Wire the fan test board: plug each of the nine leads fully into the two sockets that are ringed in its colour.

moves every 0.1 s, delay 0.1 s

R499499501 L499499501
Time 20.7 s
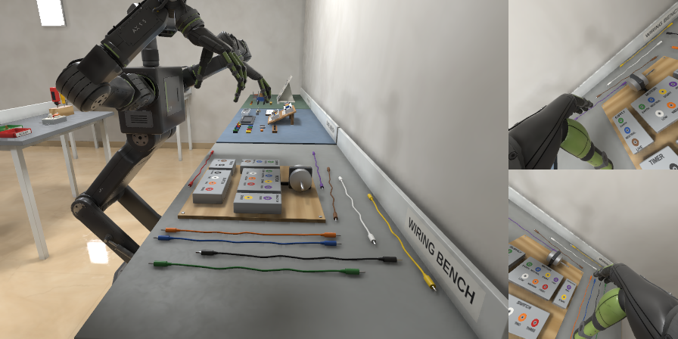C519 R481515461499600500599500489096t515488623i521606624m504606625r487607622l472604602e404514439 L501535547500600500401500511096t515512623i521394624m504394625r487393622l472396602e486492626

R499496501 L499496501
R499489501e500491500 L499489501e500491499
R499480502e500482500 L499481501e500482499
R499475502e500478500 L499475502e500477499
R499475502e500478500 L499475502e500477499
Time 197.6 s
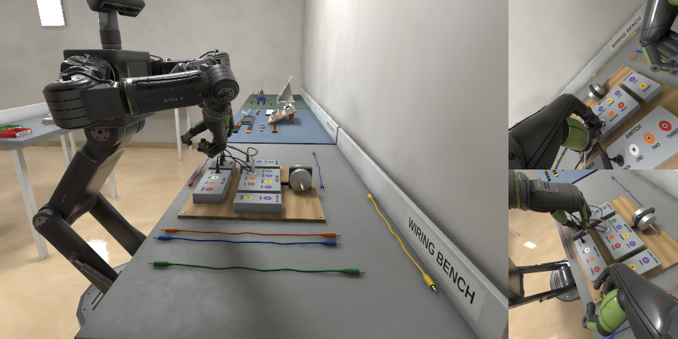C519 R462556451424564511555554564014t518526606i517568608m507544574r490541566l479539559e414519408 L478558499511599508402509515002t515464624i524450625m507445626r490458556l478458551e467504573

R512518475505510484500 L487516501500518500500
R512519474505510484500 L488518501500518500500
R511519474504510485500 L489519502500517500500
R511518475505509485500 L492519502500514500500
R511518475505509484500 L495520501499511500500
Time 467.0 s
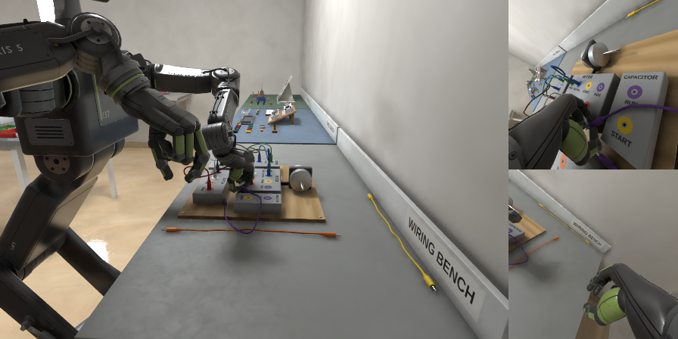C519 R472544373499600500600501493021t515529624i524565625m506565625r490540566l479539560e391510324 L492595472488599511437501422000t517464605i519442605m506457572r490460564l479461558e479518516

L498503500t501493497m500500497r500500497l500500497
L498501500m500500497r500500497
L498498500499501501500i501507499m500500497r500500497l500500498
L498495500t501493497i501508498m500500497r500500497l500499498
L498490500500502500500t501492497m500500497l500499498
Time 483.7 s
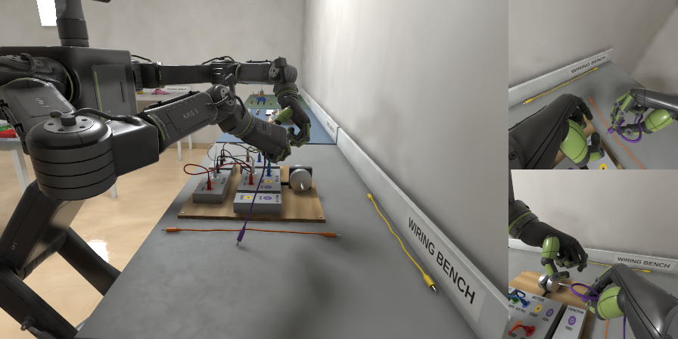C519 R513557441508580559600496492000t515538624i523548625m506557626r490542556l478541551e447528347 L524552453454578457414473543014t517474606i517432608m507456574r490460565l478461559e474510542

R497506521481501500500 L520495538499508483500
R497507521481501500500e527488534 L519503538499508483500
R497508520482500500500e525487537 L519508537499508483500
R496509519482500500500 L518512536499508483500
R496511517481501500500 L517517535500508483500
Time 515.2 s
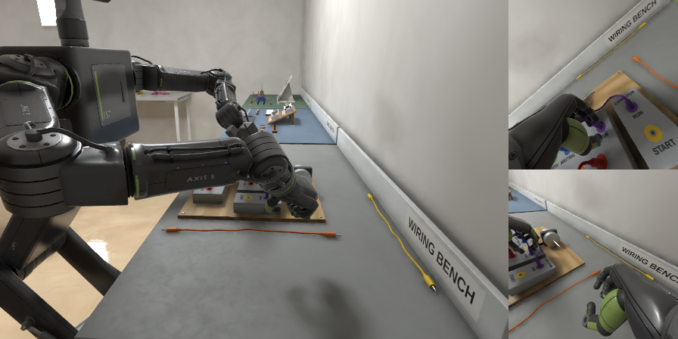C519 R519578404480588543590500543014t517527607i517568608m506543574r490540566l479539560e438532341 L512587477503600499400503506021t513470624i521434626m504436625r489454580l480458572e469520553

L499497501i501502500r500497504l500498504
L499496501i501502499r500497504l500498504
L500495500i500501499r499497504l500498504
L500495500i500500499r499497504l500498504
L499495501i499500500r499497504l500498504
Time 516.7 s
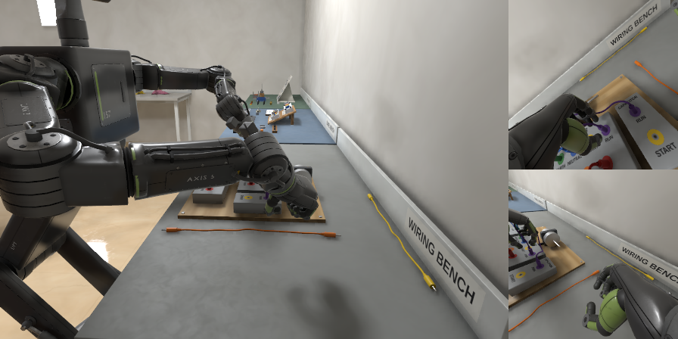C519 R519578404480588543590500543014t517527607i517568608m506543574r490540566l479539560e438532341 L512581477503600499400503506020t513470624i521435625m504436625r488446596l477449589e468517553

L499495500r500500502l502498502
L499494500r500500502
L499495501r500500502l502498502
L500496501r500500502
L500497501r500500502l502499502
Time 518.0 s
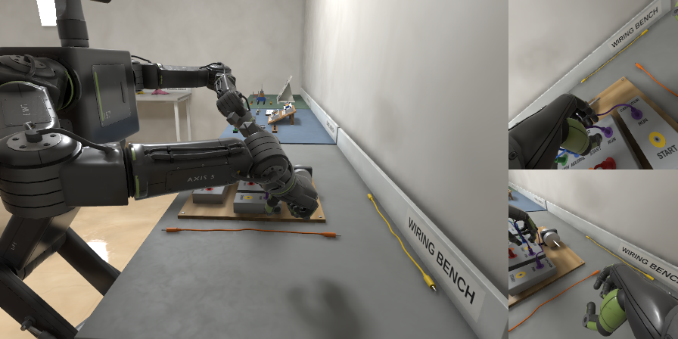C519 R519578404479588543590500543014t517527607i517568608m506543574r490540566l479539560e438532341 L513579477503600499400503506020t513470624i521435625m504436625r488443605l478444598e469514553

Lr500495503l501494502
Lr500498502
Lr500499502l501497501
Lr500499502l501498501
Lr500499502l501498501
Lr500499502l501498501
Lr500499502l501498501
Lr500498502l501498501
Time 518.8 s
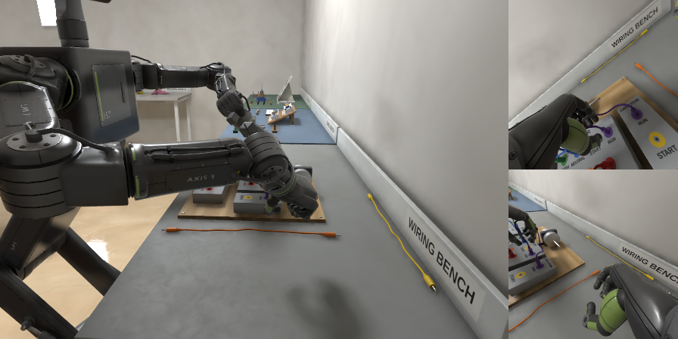C519 R519578404479588543590500543014t517527607i517568608m506543574r490540566l479539560e438532341 L513579477503600499400503506020t513470624i521435625m504436625r488437612l479437602e469515553

Lr500498502l501498501
Ll501498501
L499498501r499498502l501498501
L499496501l501498501
L499494500r500499502l501498501
L500491500r500499502l501498501
L500489501r500498502
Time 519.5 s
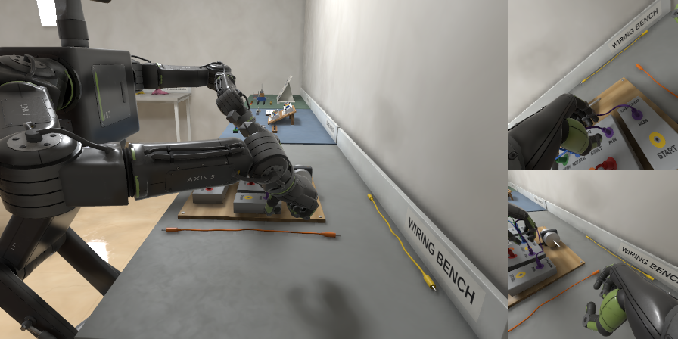C519 R519578404479588543590500543014t517527607i517568608m506543574r490540566l479539560e438532341 L513577477503600499400503506020t513470624i521435625m504436625r488433616l479434604e469514553

L500489501r500498502l501498501
L500489501r500498502
L500489500r500498502l500498501
L500489501r500498502l500498501
L499488500r500497501l500498501
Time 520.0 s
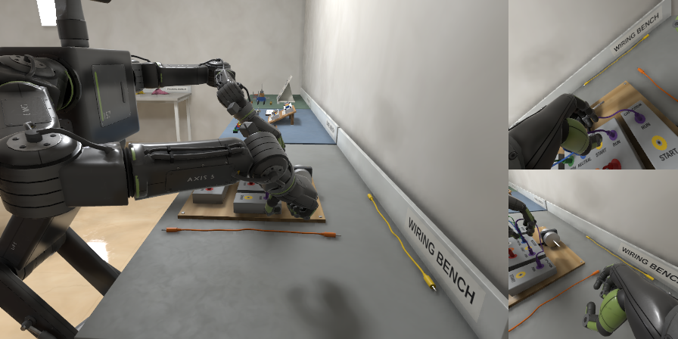C519 R519578404479588543590500543014t517527607i517568608m506543574r490540566l479539560e438532341 L513572477503600499400503506020t513470624i521435625m504436625r488430619l479431605e468511554

L500488501r500497501l500498501
L500489501r500497501l500498501
L500492501l500498501
L499494501r500499501l500497501
L499496500l500497501
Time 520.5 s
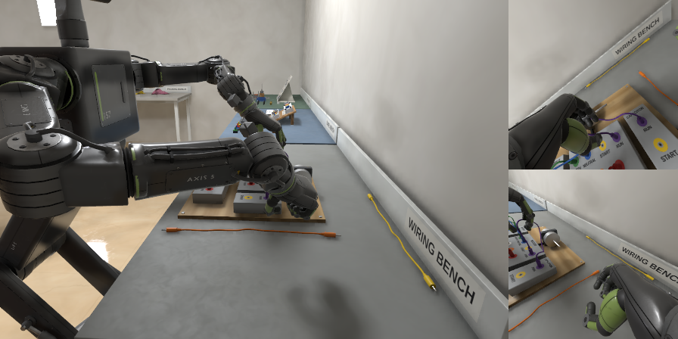C519 R519578404480588543590500543014t517527607i517568608m506543574r490540566l479539560e438532341 L514567477503600498400503506020t513470624i521435625m504436625r488426621l479428607e468509554

L499497500l500497501
Ll500497501
Ll500497500
Ll500497500
L498497501l500498500
L497492501
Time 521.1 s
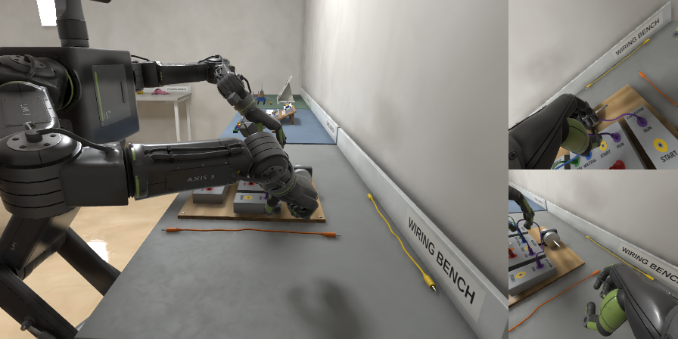C519 R519578404479588543590500543014t517527607i517568608m506543574r490540566l479539560e438532341 L514566477503600499400503506020t513470624i521435625m504436625r488425622l478424609e468509554

L494484501l500499500e499489500
L491475501
L490469502
L490467502
L494470501
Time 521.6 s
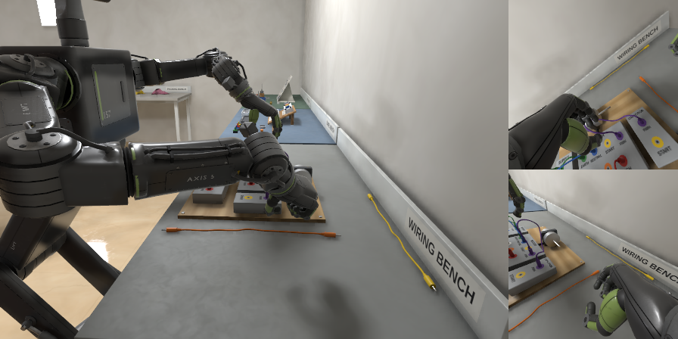C519 R519578404480588543590500543014t517527607i517568608m506543574r490540566l479539560e438532341 L510554478503600498400503506020t513470624i521435625m504436625r488425622l477423609e467503555

L502477500
L508485500
L511493500
L509497500
hold
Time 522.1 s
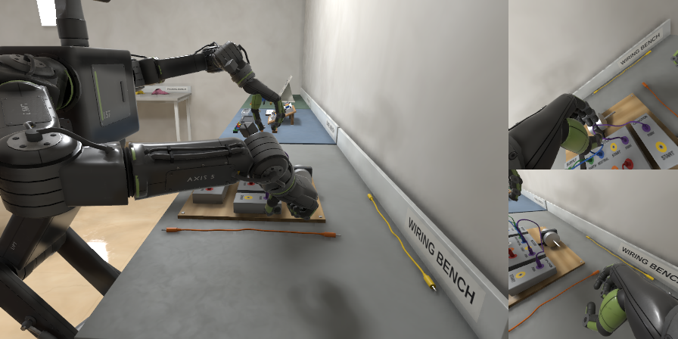C519 R519578404479588543590500543014t517527607i517568608m506543574r490540566l479539560e438532341 L513546477503600498400503506020t513470624i521435625m504436625r488425622l477423609e467499554

hold
hold
hold
B501500500
B506506500
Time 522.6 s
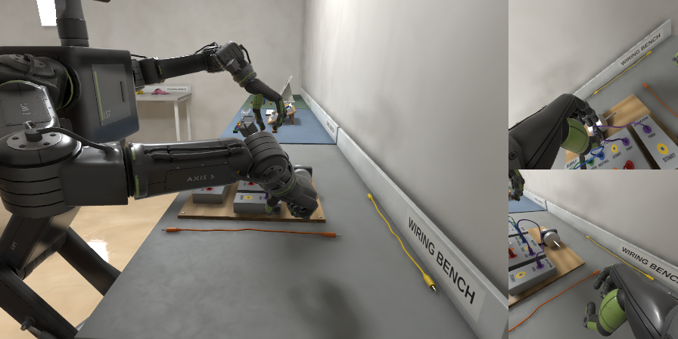C519 R519578404480588543590500543014t517527607i517568608m506543574r490540566l479539560e438532341 L514546477503600498400503506020t513470624i521435625m504436625r488425622l477423609e467499554

B515518500
B525530500
B532538500
B535541500
B534540500
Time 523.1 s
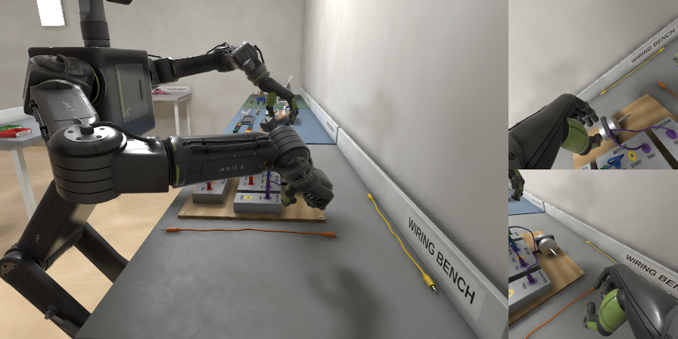C519 R531578417480588543590500543014t517527607i517568608m506543574r490540566l479539560e449532352 L526546491503600498400503505020t513470624i521435625m504436625r488425622l477423609e477499566

L497498496 B528533499
B519522499
B508509500
hold
hold
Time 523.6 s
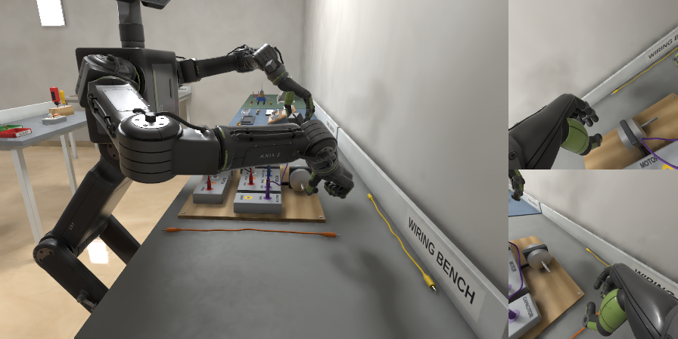C519 R543578430479588543590500543014t517527607i517568608m506543574r490540566l479539560e462531365 L538546503503600498400503506020t513470624i521435625m504436625r488425622l477423609e491499579

hold
hold
hold
hold
hold
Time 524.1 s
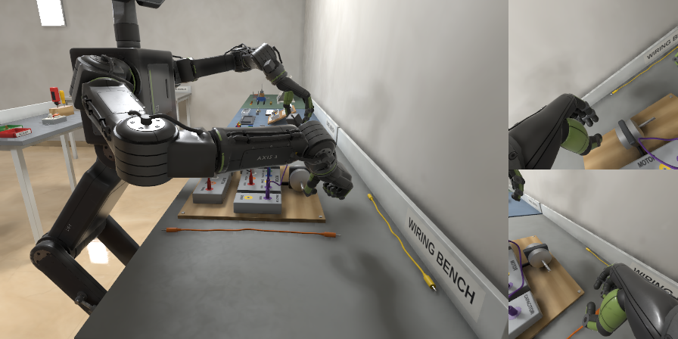C519 R543578429479588543591500543014t517527607i517568608m506543574r490540566l479539560e462532365 L538546502503600498400503506020t513470624i521435625m504436625r488425622l477423609e491499578

hold
hold
R500500500499498499500 L498499497498500500500t502501500i503500500m502499500r500516492l501514497
R502501501498495497500t500503499i500497499m500500499r500500499l500500499 L498498492496500500500r502536461l503537476
R504502501497491495500t500501500i500499500m500501500r499500500l501500500 L496497486494500500500r501532450l502536452
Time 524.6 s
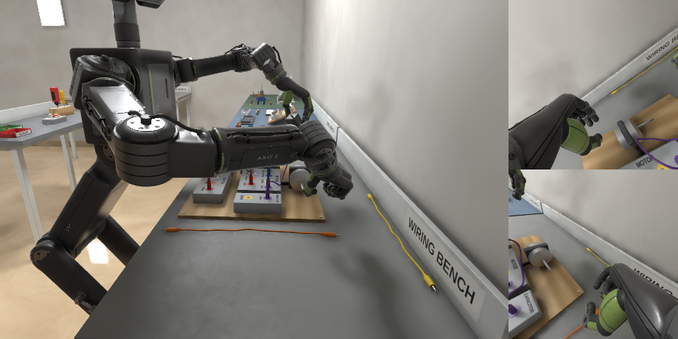C519 R543578428480588542590499544013t517527607i517568608m506543574r490540566l479539560e462532365 L537546500503600496400503506021t514471624i522435625m505435626r488435617l477432607e491499579

R504504499495487493500t501504499i501496499m500500499r500500499l500500499 L494497480492500500500r502516460l502519457
R505505498494485492500t500499500i500500501m500500501r500500501l500500501 L493496476490500500500r501501484l501502478
R506504498494485491500t500502499i500497499m500500499r500500499l500500499 L493495475489500500500r501500496l500499495
R506504499494484491500t500499500i500501500m500500501r500500501l500500501 L493496475489500501500r500499496l500500498
R506505499494484491500 L493496475489500500500r500499496e505503491
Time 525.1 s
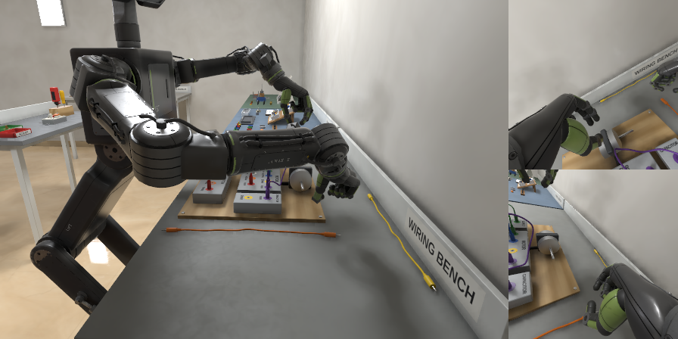C519 R546581427484594529575493566009t517529606i518565607m506544573r490540566l479539559e466534369 L535544488503598480400504505022t515471624i524435625m506435626r490461570l479461562e493501575

R506504499494485491500t500499501 L494496475490500500500r500500498
R506504498494485491500 L493495475490500500500r500500499
R506504498494484491500r500500499 L493495475489500500500
R505505498494484491500 L493496475489500500500
R505505498494485491500 L493497475489500501500
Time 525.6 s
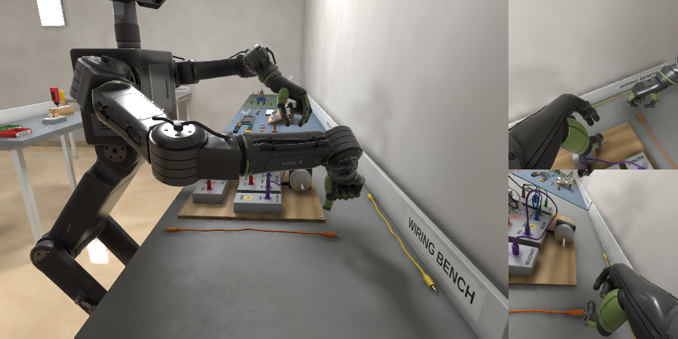C519 R550584425492598516553490584011t517529607i518566607m506543574r490540567l479539560e472535375 L532542474503593463400504504022t515471624i524435625m506435626r490460567l479461560e496504569

R504506499494485491500 L493496475489500500500
R503506499494484491500e509497509 L493496475489500500500
R503507499494484491500 L493496475489500500500
R503508499494485491500 L494496475489500500500
R501509500494485492500 L493496475490500500500e505508487
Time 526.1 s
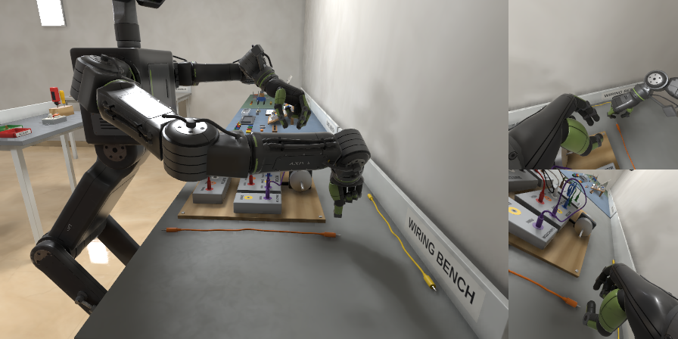C519 R554588424506600505525494597011t517529607i518566607m506543574r490540566l479539560e475535379 L529540459502584445400504503022t515471624i524435625m506435626r490460567l479461560e499510563

R500510500495487493500 L493497476490500500500
R500512500496490495500 L494496478490500500500
R500511501498495497500 L495497484493500500500
R499508501499498498500 L496498490495500500500
R499503501
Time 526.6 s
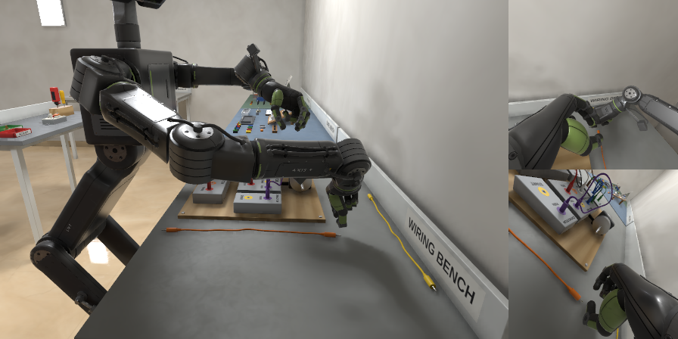C519 R555595423517599500504500600011t517529607i518566607m506543574r490540566l479539560e477537382 L526539445502573431400504502022t515471624i524435625m506435626r490460567l479461560e502515555

R499499501500500500500
R499498501
L499499501
R499499501
R498501501500501500500
R496504501500503500500
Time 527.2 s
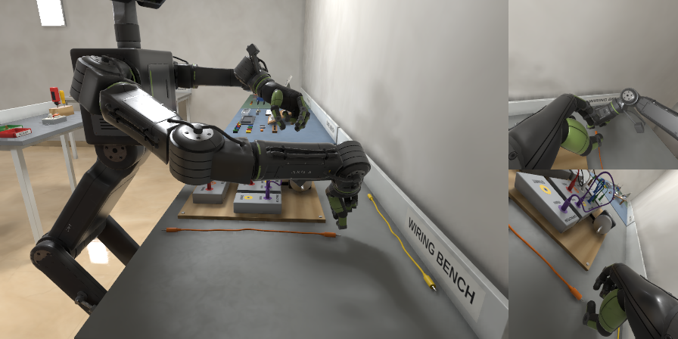C519 R555596423518598500503500600011t517529607i518566607m506543574r490540566l479539560e477538383 L526538445502571430400504502022t515471624i524435625m506435626r490460567l479461560e502516555

R494508500500505500500
R493511500500507500500
R494513500500507500500
R495513500500505500500
R496511500500503500500
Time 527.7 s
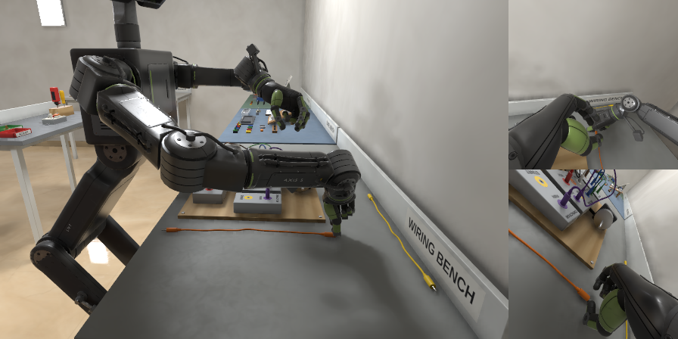C519 R553601423517599498513500599011t517529607i518566607m506543574r490540566l479539560e473541380 L526538445502571430400504502022t515471624i524435625m506435626r490460567l479461560e502516555

R498508501
R499505501
R499502501
hold
hold
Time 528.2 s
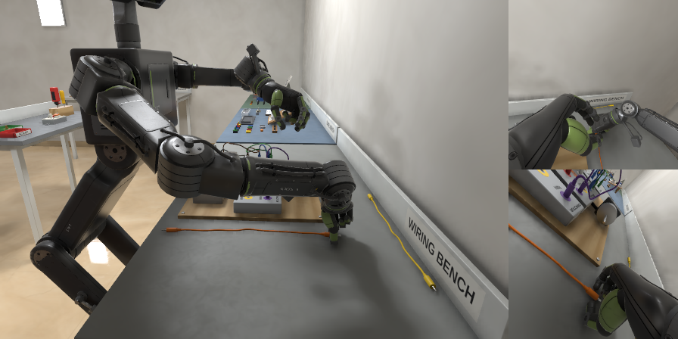C519 R552606423517599498515500599011t517529607i518566607m506543574r490540566l479539560e472543380 L526538445502571430400504502022t515471624i524435625m506435626r490460567l479461560e502516555

hold
Rt500505500i500495501
hold
Ri500495500
Ri500494500
Rt500501500i501494500
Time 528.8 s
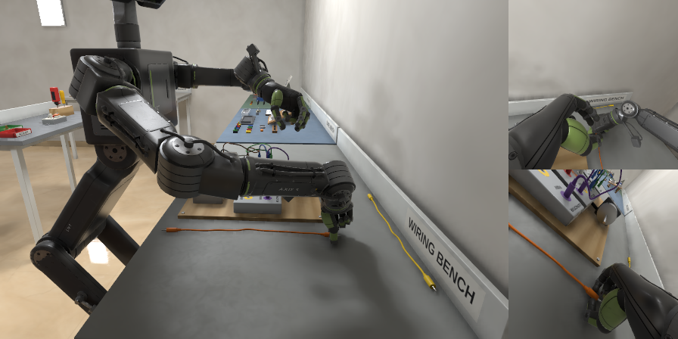C519 R552606423517599498515500599004t517533607i518561608m506543574r490540566l479539560e472543380 L526538445502571430400504502022t515471624i524435625m506435626r490460567l479461560e502516555

Rt500497500i501494500
R499499501t500499499i500498499
Rt501505497i501496497m500500498r500501498l500500498
Rt501510495i501494495m500500497r500500497l501500497
Rt501510495i501493495m500500497r500500497
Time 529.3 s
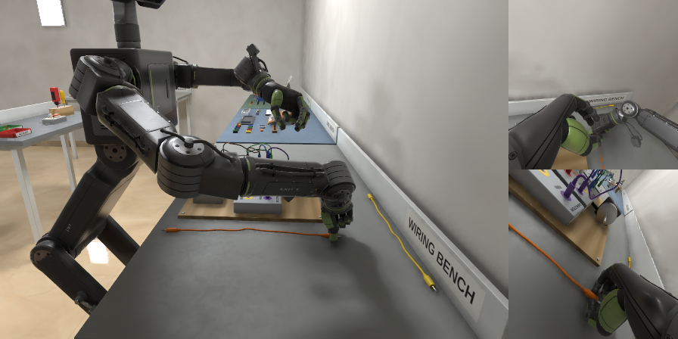C519 R552606422517599498515500599001t517533606i519556607m506544573r490540565l478539559e472543380 L526538445502571430400504502022t515471624i524435625m506435626r490460567l479461560e502516555

R499497501t501510496i502491496m500500497r500500497l501501497
R499493501i502491495m500500497r500500497
R499488501i502490495m500500497r500500497l500500498
R499483501500501500500m500500497r500500497l500500498
R497479502500503503500
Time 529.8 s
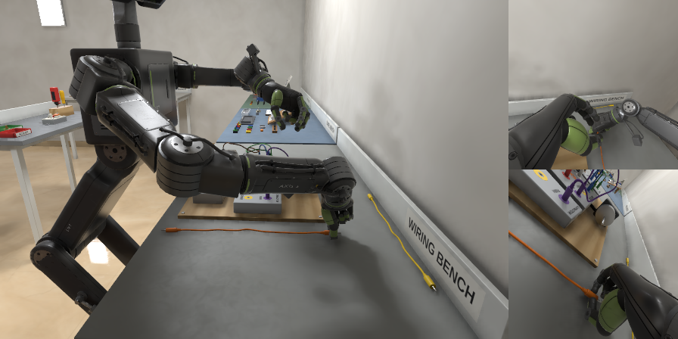C519 R552603423517599498516500599000t518535606i520556608m506544569r490540560l479540555e472542379 L526538445502571430400504502022t515471624i524435625m506435626r490460567l479461560e502516555

R495476502500505506500m500500497r500501497l500501498e503485496
R493475502499508509500 L498499501
R491476502499511511500m500500497l500501498 L497500499
R488478502500512513500 L494501495
R486478502500512514500m500501498r499501499 L489501489
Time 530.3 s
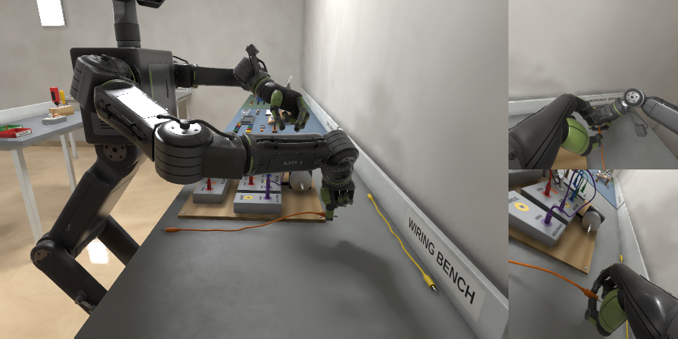C519 R548591423502600496529504595000t518535606i520556608m506544565r490541557l478541552e473535376 L525539444502571430400504502022t515471624i524435625m506435626r490460567l479461560e502516554

R484479502500512514500 L484502483
R483481502500513513500 L481503478e504499476
R482482502500513513500r500502499l500501499 L480504476
R481483502500512514500 L479504476
R481484503500512514500 L480506479
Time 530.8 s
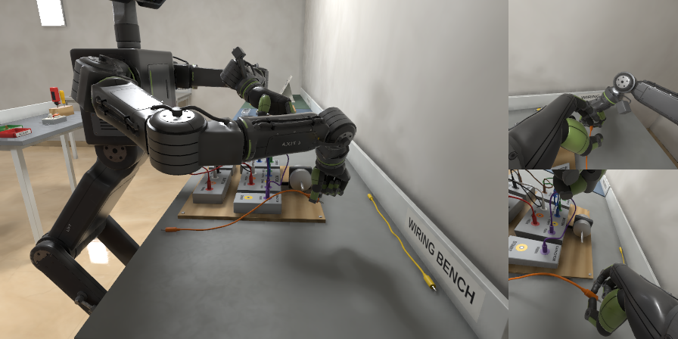C519 R540582423478598498547513587000t518535606i520556608m506545563r490542556l478541551e472530373 L517541434502571430400504502022t515471624i524435625m506435626r490460567l479461560e503517543

R480486503500512514500 L482511484
R479486502500512513500e495491493 L485514491500500501500
R479486502500513513500 L489515498
R479487502500513514500 L494513504
R478488503500512514500 L497512508
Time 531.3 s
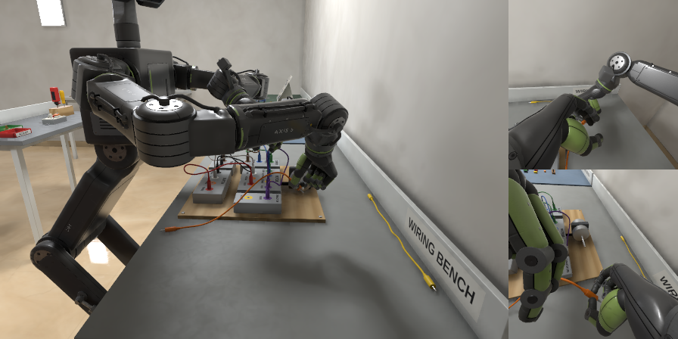C519 R527573424452588507563528573000t518535606i520556608m506545563r490543556l478542551e469526369 L508548426501572430400504502022t515471624i524435625m506435626r490460567l479461560e503521534

R479487502500512513500 L500510509
R479487502500512513500 L499510508e499504506
R478487501500512514500 L499507506
R478487501500512514500 L500504505
R479487501500512513500 L500503504
